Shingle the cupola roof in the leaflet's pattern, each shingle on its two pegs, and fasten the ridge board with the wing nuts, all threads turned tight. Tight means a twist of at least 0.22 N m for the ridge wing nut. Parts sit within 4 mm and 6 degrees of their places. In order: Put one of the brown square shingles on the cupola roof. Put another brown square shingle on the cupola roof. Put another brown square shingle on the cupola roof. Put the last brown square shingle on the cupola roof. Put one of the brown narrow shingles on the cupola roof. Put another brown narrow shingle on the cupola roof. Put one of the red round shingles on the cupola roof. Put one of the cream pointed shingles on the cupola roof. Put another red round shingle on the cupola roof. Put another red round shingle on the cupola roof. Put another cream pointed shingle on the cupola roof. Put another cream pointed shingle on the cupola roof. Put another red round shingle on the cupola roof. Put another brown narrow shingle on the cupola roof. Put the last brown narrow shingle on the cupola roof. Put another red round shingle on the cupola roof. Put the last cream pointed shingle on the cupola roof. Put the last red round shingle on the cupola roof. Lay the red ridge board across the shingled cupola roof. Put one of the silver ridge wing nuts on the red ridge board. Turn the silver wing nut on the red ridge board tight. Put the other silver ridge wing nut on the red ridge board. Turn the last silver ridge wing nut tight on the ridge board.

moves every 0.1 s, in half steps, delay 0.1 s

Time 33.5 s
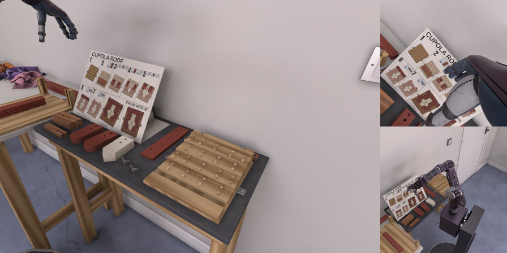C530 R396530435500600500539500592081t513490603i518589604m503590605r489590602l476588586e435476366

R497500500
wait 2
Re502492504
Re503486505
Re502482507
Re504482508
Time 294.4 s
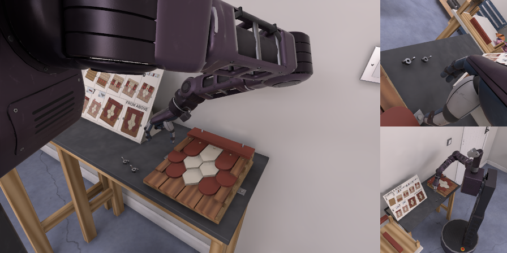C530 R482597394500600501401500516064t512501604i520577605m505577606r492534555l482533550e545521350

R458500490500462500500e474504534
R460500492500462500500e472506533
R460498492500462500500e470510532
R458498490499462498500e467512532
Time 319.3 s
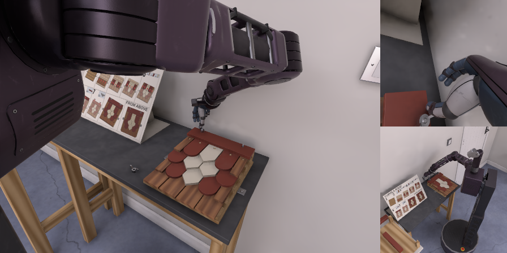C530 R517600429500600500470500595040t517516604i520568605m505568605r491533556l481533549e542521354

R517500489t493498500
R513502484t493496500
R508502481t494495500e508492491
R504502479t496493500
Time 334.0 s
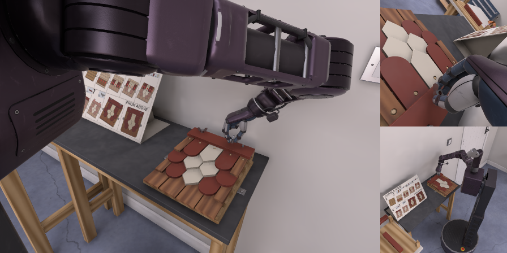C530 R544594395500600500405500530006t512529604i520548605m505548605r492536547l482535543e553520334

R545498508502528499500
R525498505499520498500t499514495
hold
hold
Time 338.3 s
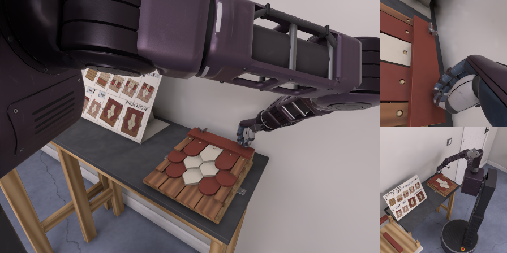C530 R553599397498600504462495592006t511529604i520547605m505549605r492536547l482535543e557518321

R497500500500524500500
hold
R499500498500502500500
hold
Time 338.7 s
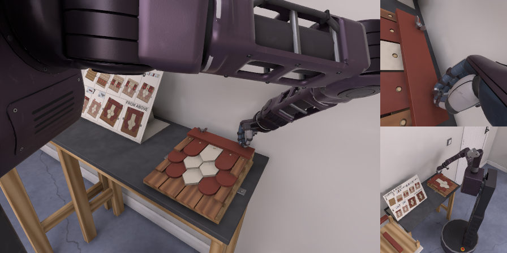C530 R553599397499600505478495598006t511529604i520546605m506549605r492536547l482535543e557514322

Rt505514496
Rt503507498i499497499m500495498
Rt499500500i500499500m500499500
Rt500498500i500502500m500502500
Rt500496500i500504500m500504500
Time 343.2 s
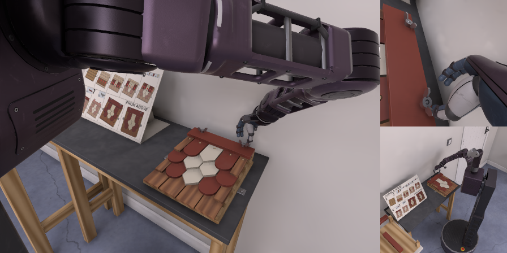C530 R555599403500600500479500598042t508514604i520568605m506568605r492534555l482533550e556516327

R481500487t503493500
R480498491t505496500
R479498496t506498500
R480498501t507500500
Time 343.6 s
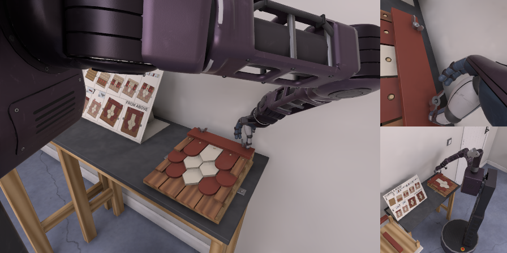C530 R552599400500600500479500598049t508507604i520568605m506568605r492534555l482533550e556515325

R479498506t506502500
R481498508t506504501
R483498514t505505501
R487498516t505506501
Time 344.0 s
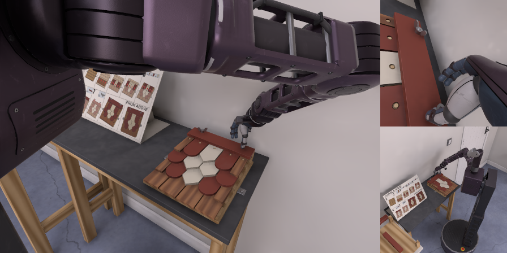C530 R549599401500600500479500598050t512506604i520568605m506568605r492534555l482533550e556515326

R491498518t504507500
R497498518t502508500
R499498518
R505498516t500508499
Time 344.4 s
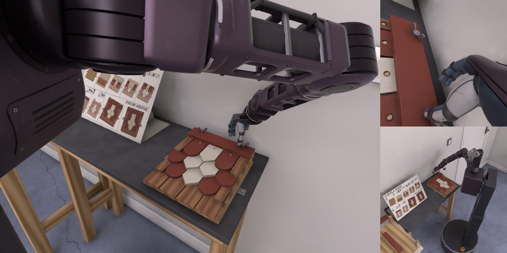C530 R548599405500600500479500598048t516508605i520568605m506568605r492534555l482533550e555515329

R509498514t499508499
R512500511t497507499
R513498507
R515498503t495504500
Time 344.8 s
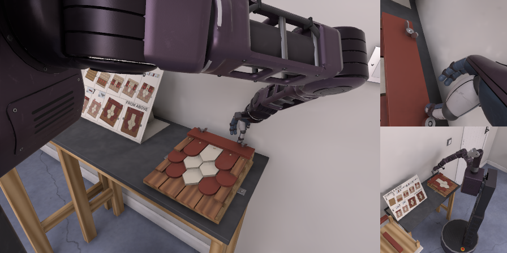C530 R550599407500600500479500598043t517513604i520568605m506568605r492534555l482533550e554517331

R517498499
R518500493t494502500
R516502487t493499500
R514500486
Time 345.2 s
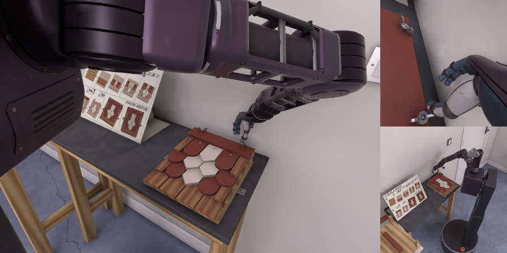C530 R553599407500600500479500598038t516517604i520568605m506568605r492534555l482533550e554518331

R509500482t493496500
R506500479t495494500
R500502477t496493500
R495502478t498491500
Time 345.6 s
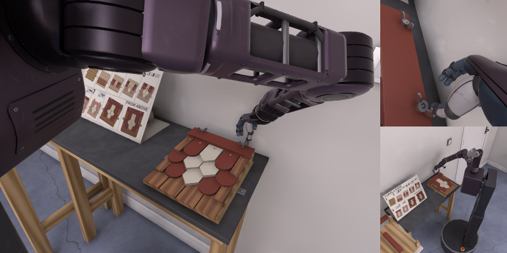C530 R555599405500600500479500598038t510517604i520568605m506568605r492534555l482533550e555518328

R491500479t500491500e505488493
R488500482t501492500e504488489
R483498485t503494500e503492495
R478500489t504495500e502494496
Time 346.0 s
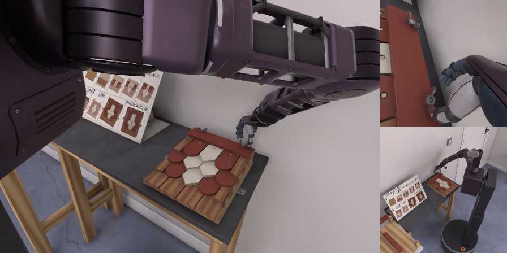C530 R554599401500600500479500598045t507510604i520568605m506568605r492534555l482533550e556516326

R478498495t505497501
R479498499t506499501
R480498504t506500501
R481498508t506502500
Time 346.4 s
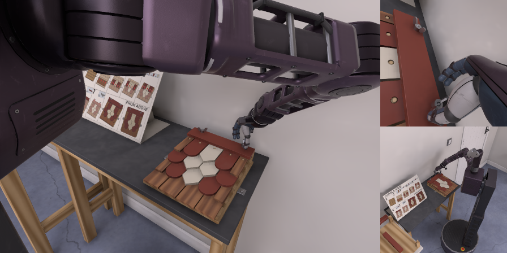C530 R551599400500600500479500598050t510506604i520568605m506568605r492534555l482533550e556515326

R485498510t506504500
Rt505506500
Rt504507500
Rt503507500
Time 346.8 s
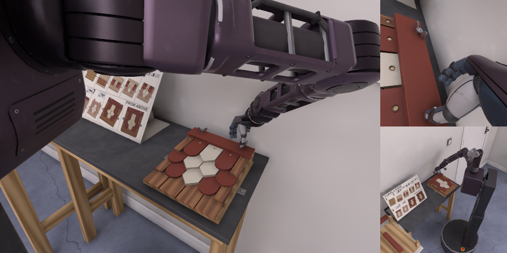C530 R549600402500600500479500598049t514506604i520568605m506568605r492534555l482533550e556514328

Rt502507500
Rt501507500
R494498502t500507500
R492498509
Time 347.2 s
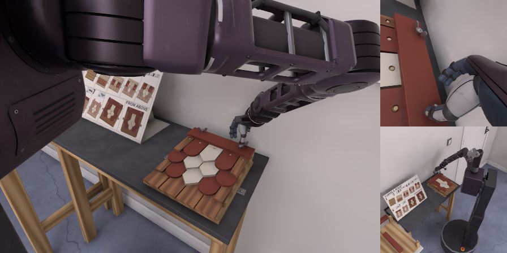C530 R549599402500600500479500598046t515510605i520568605m506568605r492534555l482533550e556514328

R491498515t500506499
R495498519t500506499
R498498520
R501498517t499506500
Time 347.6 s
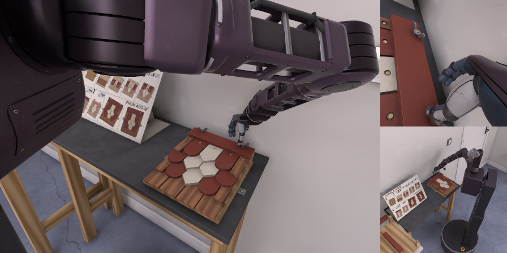C530 R548599405500600500479500598044t515511604i520568605m506568605r492534555l482533550e555515330

R507498515t498505500
R512500511
R513500507t497503500
R515500503t496502500
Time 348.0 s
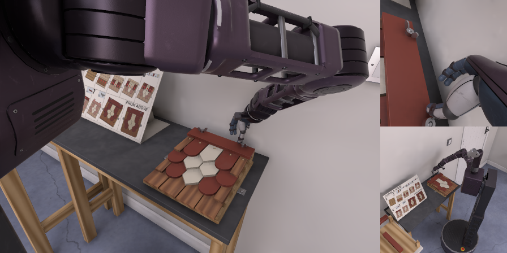C530 R550599407500600500479500598041t515514605i520568605m506568605r492534555l482533550e554516332

R516498500
R516500495t495500499
R515500490t494498499
R514500486t494497499
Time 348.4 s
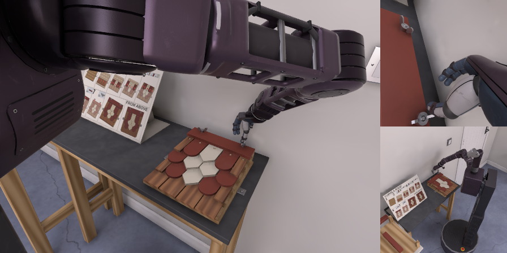C530 R553599408500600500479500598039t515516604i520568605m506568605r492534555l482533550e554518331

R512500483t494495500
R506500479t495494500
R500502477t497493500
R495502478t498492500
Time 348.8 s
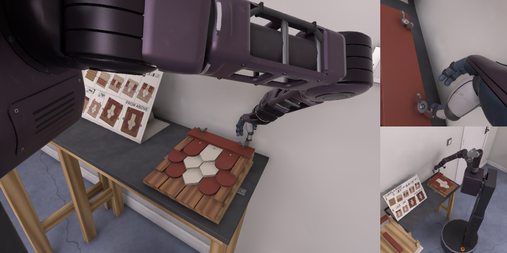C530 R555599405500600500479500598040t510516604i520568605m506568605r492534555l482533550e555518329

R491500479t500492501
R486500480t502493501
R483498485t504495501
R480498491t505497500
